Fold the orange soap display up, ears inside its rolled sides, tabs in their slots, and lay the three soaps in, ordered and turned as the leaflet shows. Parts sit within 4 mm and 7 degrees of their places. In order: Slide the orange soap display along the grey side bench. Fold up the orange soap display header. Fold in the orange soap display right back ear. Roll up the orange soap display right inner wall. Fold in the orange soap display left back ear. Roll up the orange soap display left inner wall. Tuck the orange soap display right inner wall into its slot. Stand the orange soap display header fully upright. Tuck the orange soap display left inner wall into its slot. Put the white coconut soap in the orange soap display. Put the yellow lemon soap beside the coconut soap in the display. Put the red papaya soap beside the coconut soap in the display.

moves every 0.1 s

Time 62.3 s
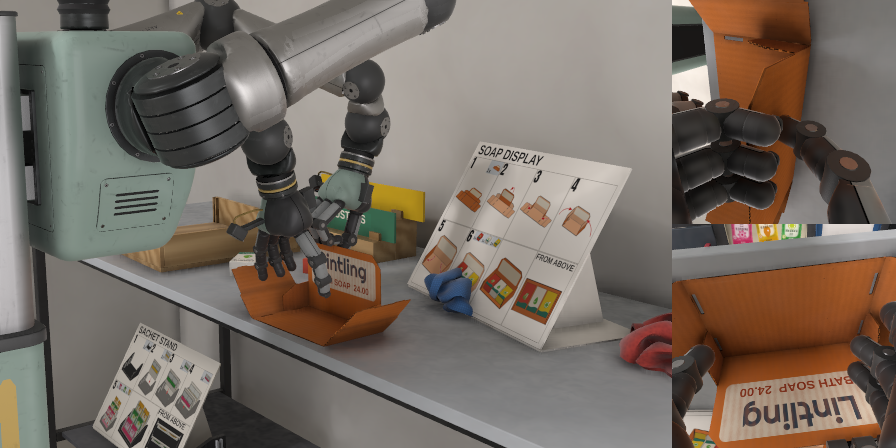C511 R486594613519595524437493578098t500440645i523572647m500555647r477555647e526489564 L498592640473594478573535558000t500500645i523489608m500489608r477489608e447495666

R522486483496499508500t500506500m500489500r500490500
R525490482497499507500t500506500m500488500r500489500
R525491482497499506500t500506500m500488500r500488500 Lr500501502
R524491482496500506500t500506500m500488500r500488500
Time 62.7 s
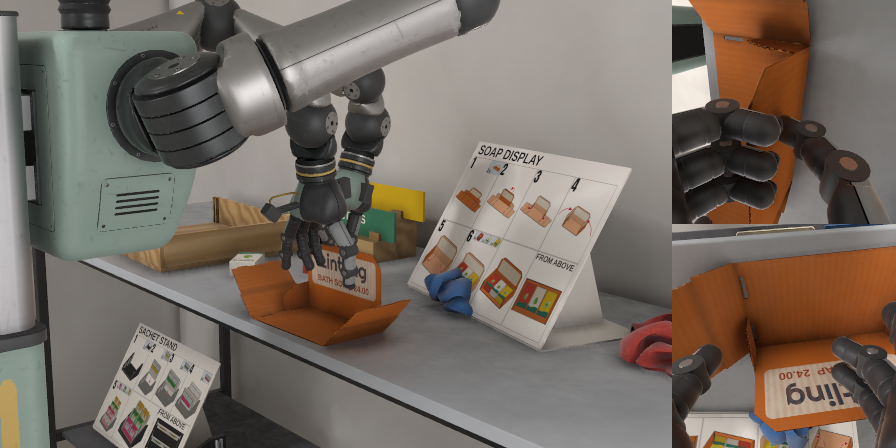C511 R498588604507598519437490577076t500447645i523573647m500540646r477541647e537489543 L498592640473594478573535558000t500500645i523489608m500489608r477489608e447495666

R524492482496500507500t500507500m500488500r500488500e511502459
R525492482497499507500t500507500m500488500r500488500
R525491482497499506500t500507500m500488500r500488500
R525492482496500506500t500507500m500495500r500495500
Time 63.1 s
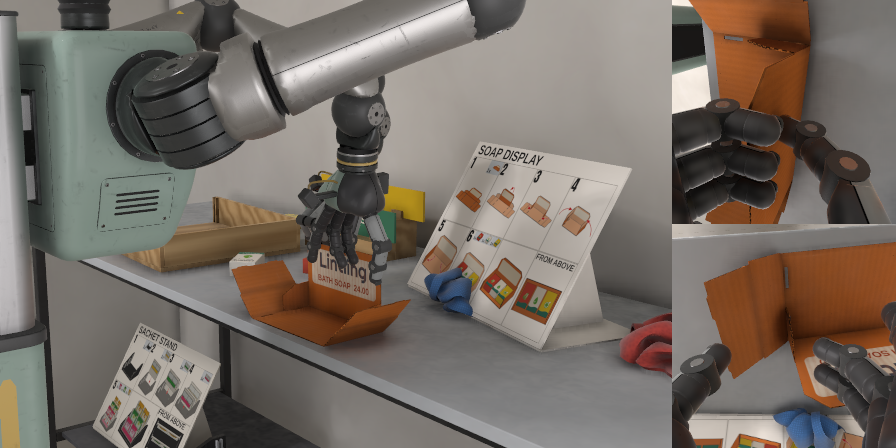C511 R509584596497599514437487577056t500453645i523573647m500527647r477527647e541490525 L498592640473594478573535558000t500500645i523489608m500489608r477489608e447495667

R524494482497500506500t500507500m500495500r500495500
R523497480498500505500t500508500m500497500r500496500
R522500478t500508500 Lr500500501
R520503477t500510500r500498500e499504475
